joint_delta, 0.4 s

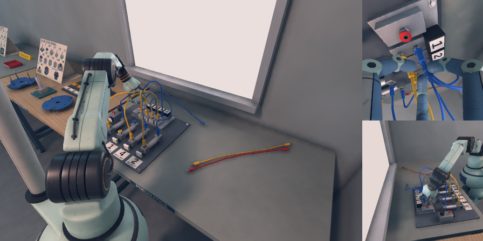R joints -43 62 45 148 -81 -81, 543 363 109, 21 -44 -87, 64 -62 46, 20, tips 0 -19 133, 15 8 132, -15 8 132. Torso joints 303. Base. Camera -117 -371 693, 65 46 -60, 57 -82 -1

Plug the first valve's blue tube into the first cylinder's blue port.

R473439527463531510511t500496501i505503501m495504501 B500500500
